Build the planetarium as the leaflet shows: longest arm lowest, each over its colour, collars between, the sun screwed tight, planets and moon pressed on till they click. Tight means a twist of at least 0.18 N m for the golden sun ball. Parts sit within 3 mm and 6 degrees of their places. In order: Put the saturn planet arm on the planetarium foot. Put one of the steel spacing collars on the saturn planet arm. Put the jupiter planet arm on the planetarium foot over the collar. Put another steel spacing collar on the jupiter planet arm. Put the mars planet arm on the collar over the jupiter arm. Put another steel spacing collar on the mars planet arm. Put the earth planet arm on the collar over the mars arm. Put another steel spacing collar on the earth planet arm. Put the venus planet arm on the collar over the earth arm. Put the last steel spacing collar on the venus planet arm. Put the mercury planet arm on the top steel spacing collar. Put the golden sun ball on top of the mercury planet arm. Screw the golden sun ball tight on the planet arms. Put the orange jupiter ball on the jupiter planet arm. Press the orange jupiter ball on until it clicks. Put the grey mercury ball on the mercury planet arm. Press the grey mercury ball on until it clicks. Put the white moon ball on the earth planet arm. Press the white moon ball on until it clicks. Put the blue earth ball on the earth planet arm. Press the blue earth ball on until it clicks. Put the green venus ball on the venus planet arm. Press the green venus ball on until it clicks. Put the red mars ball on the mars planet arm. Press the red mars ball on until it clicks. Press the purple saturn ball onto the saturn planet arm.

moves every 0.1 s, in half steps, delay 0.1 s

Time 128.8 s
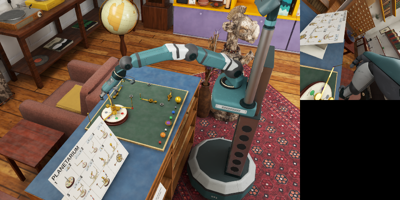C541 R433741538488597520413499451035t516511615i515580614m506543574e550687565

R516544591467560488500t499502497i500500499
R516546589467560492500t500505499i501495498m500500498
R518548589466560496500t500502499i500498499m500501500
R519554592466560500500t501507497i501493497m500500498
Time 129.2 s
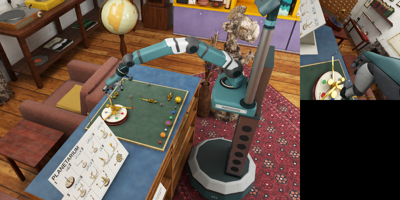C541 R437750555500600498400499491026t516518608i516575608m506543573e553681573

R523558594466560504500t501510496i501492497m500500497
R525566596466558506500t500500499i500500501m500500501
R529574600467558510500t500501500i500498501m500500501
R531582602467556514500t500496501i499504502m500500503
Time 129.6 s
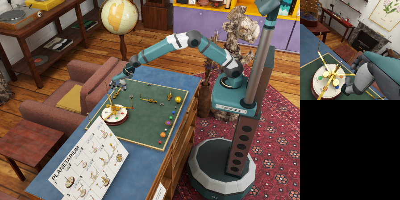C541 R441760571493597477404500529015t517526605i517568605m507543572e555678579

R533588605469552518500t500498501
R535592603473548518500
R535594597476542520500
R534592587480536521500
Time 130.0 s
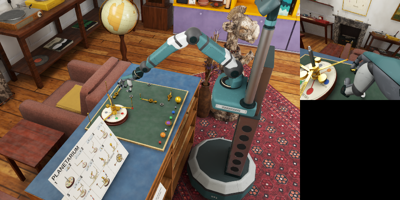C541 R448779593468587462424500565021t516522606i517572607m506543574e554680589

R529584576483530517500
R524566558487522513500
R515548537493514510500
R510528523498508506500
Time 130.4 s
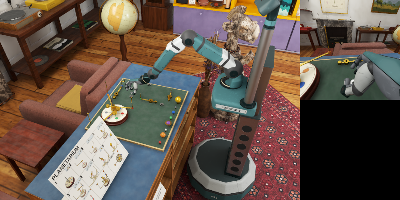C541 R453794606451578461438500579021t516522606i517572607m506543575e550687595

hold
hold
R500502500
hold
R498516500
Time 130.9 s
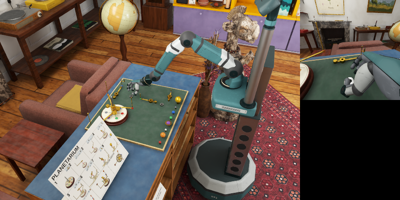C541 R454797608448577462440500580021t516522606i517572607m506543575e550688596

R498534500500500500500
R498548500
R500550500t500501500i500499500
R500536500t501505500i501495500
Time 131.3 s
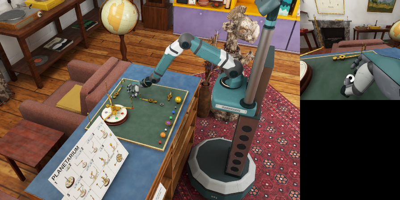C541 R453802608449577461440500580021t516522606i517572607m506543575e547692596

R500518502
R500508502i501495500
Ri500495500
R500504500t500501500i500495500
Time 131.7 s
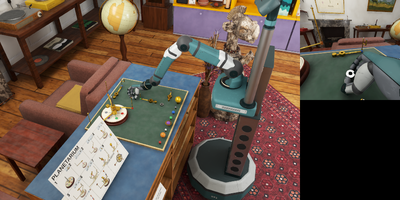C541 R453807608448577462440500580014t517526606i518567607m506543575e546696597

Rt499497500i500495500
Rt500499499i500499499m500500499
Rt500502499i500498499m500500497
Rt500504499
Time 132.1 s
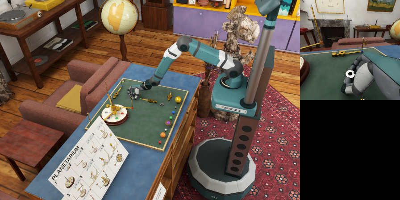C541 R453807608448577461440500580014t517525606i518563608m507543574e546696597

R502492500t500505499i500497499m500500497
R500476500t501504499i501496499m500500497
R498454496t501504499m500500497
R495438488500498500500i501495498m500500497
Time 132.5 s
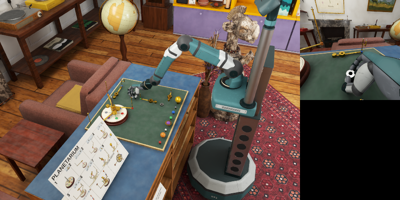C541 R453804608448576461440500580011t517528606i518564608m507543570e547692596

R492428475500496500500t500503499m500500497
R486428467500494500500m500500497
R483430461500492500500
R479434454500492498500m500500497
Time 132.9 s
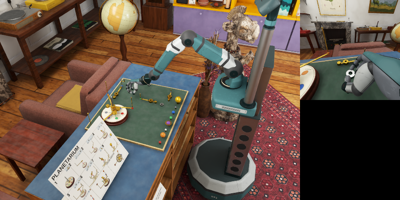C541 R452791604449576460438500578010t518529606i518564608m507543567e551685593

R477436450500490500500
R476438448500490500500
R476440448500490500500m500501498
R474442448500492500500
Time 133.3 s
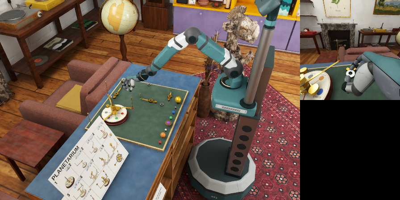C541 R447776593453577457433500574010t518529606i518564608m507544564e556677588

R472442446498492500500
R470446446498490500500
R468448444500490500500
R466450441500490500500
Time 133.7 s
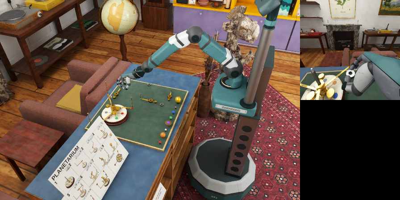C541 R441764582455577454428500570011t518529606i518564608m507545563e558675583

R464458439500490500500
R463468435500490502500
R463488433500490502500
R465510435500490500500
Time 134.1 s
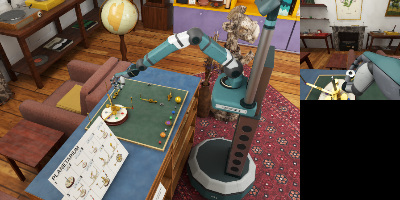C541 R433755569459577451423500564011t518529606i518564608m507545563e556677579

R472524446500492500500
R482528465
R493522481498498502500
hold
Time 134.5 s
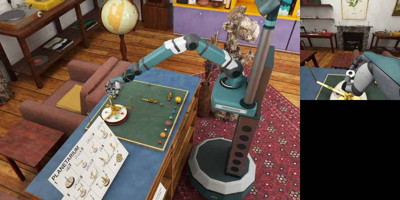C541 R428759560461577449420500560011t518529606i518564608m507545563e552683576

hold
hold
R500510500
R500518500
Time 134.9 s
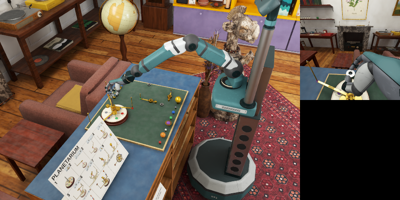C541 R428760559461576449420500560011t518529606i518564608m507545563e551683576

R500524500
R500526502
R500526502
R500528500
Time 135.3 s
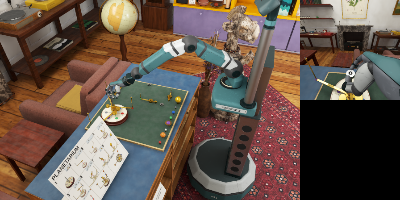C541 R428765559461576449420500561011t518529606i518564608m507545563e550685576

R500534500
R500542500
R500554502
R502564502
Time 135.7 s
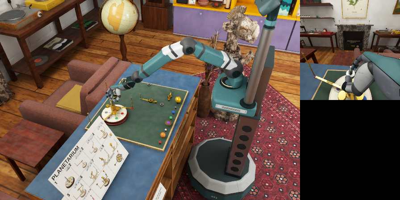C541 R428772559461576449420500560011t518529606i518564608m507545563e548688576

R500558500
R500546500
R500526500
hold
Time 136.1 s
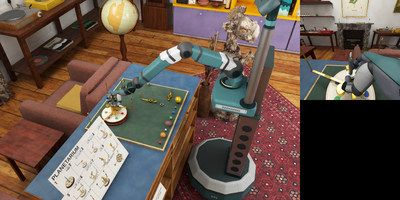C541 R428783559461576449420500560010t518529606i518564608m507545563e544694575

hold
Rt500501499i501495498
R500500502t500501500i500498500
Rt500499500i500501500
Rt500496501i500503500
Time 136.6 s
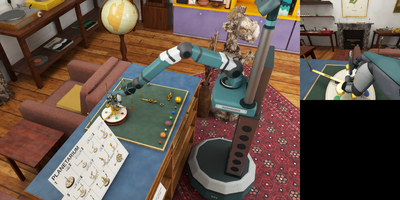C541 R428783559461576449420500561011t518529607i518564608m507545563e545694575

Rt499495500i499505499
Rt499493501i499506499m500499505
Rt499497500m500498507
R500500500i500502500m500499509
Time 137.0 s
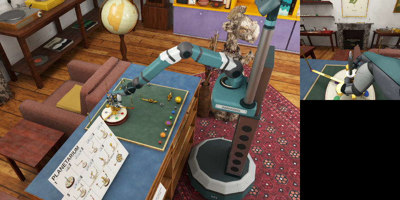C541 R428783559461576449420500561018t517524607i517569608m507544563e545694575

R502488500t500501499
R502476502502500498500m500501505
R505472508
R509474513504498496500
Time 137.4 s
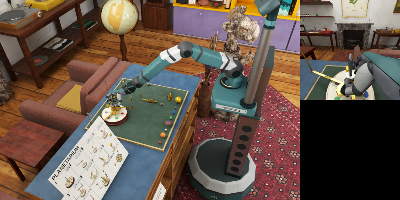C541 R428780560461577449420500560020t517522607i517571608m507543572e545693576

R507486511
R504494504
hold
hold
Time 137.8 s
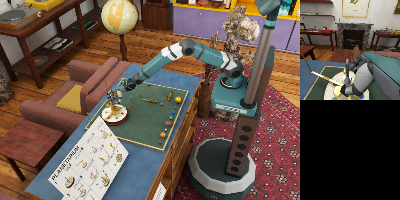C541 R430776561463578450420500560020t517523606i517571608m507544574e547689576

hold
Rt500498504i499503506
Rt501489513i498514514
Rt501477517i498526516
Rt500470513i500529510
Rt499476505
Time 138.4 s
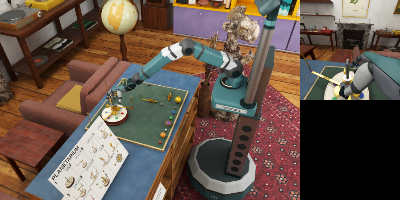C541 R430776561463578450420500560045t518507622i514592624m507544574e547689576

Rt498487500i501509499
Rt498495499
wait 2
R509488511500502500500t499505501i499494502
R518474527502502498500t500515501i500488502
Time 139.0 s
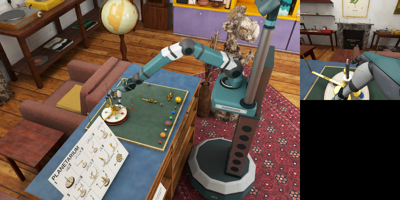C541 R430776561463578450420500560071t516488623i516606624m507544574e547689576

R528456554506502496500t500515501
R532448579511502493500t500512500i500488500
R527450600515502487500t500510500i500490500
R516462611521498483500t500513500i500489500
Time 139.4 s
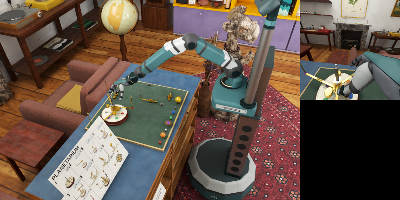C541 R436767574464582455421499562048t515505625i515591626m507544574e554679582

R504474619528490480500t500513500i500489500
R493484622532484476500t500510500i500490500
R486498613536474476500t500502500i500496500
R481510603540464477500t500501500i500495500
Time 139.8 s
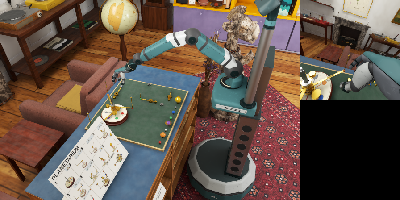C541 R437762598480594470416500555028t515518625i515578626m507544574e553682590

R478522581541456481500t500499500
R476532560541452485500t500504499i500493499m500500498
R477540538541450489500t500502499i500497499m499500500
R478548525539450493500t500501500i500501500
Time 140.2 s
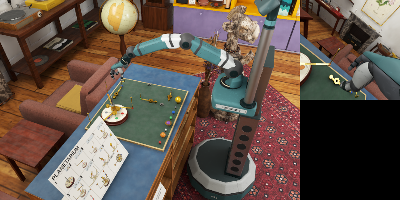C541 R433766613497600493405500530026t515518625i515574626m507544574e547692595

R477562508538450497500i500502500m500500501
R478576496536450501500
R483584487530460502500
R489582485522472504500
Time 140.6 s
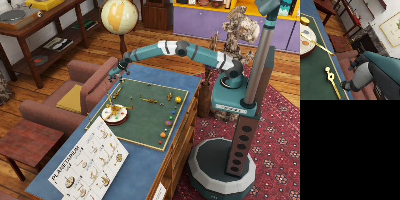C541 R429778617499598519400500494025t515519624i515574625m506544574e542704596

R495566490512484503500
R498546494506492502500
R498524498
hold
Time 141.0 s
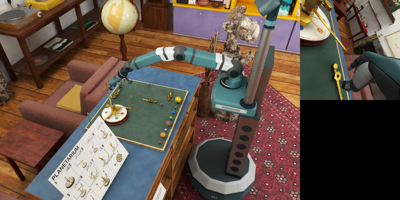C541 R427792615494595530402500480025t515519624i515574625m506544574e539711595

hold
hold
R502522498
R502542498
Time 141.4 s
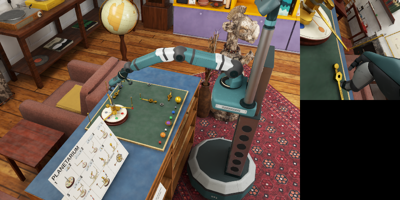C541 R427792615494595529402500480025t515519624i515574625m506544574e539712594

R502552500
R500544502t500506500i500496500
R500530500
hold
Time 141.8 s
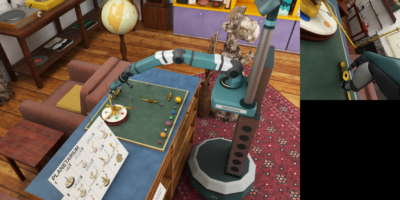C541 R427801615494595529402500480024t515520624i515573625m506544574e538717595

R500504500t500505500i500496500
R500504500t500504500
Rt500504500i500496500
Rt499500500i500496500
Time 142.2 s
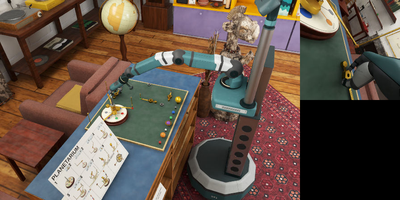C541 R427802615494595529402500480014t516527625i516568625m506544574e538718595

Ri500499500
Rt500508498i500495499m500500499
R500502502498502500500t501516496i501488497m500500497
R500500502492510497500t502521493i502482494
R498500504484520497500t502519494m500500497
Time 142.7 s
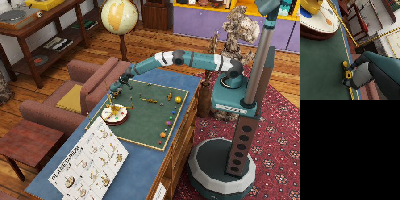C541 R427802615495596527402500483011t515529624i515567625m507544572e538718595

R498500504476530498500t502519494i503481494m500500497
R500500506470540500500m500500497
R500500506468544502500m500500497
R500502506468544504500m500500497
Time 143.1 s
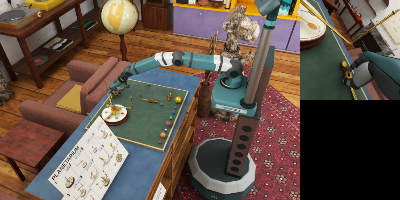C541 R427802615500600508400500509011t514529624i515567625m507544568e538721596

R502502506468546506500
R503502508467546508500m500500497
R504502506469544510500
R504502504469542514500
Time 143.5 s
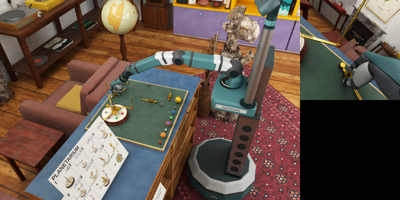C541 R427802616495599489407500537011t514529624i515567625m507544565e538720597

R504504504471542518500m500501498
R506504504471540518500
R506504504477530516500
R504502502485520511500
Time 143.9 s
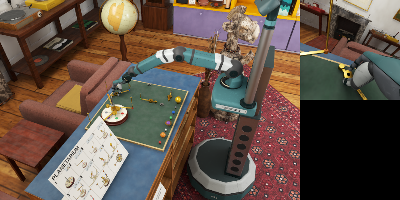C541 R427802616476593471422500563011t514529624i515567625m507545563e540713598

R502502502491510507500
R500500500
R500484500
R500466500500500500500
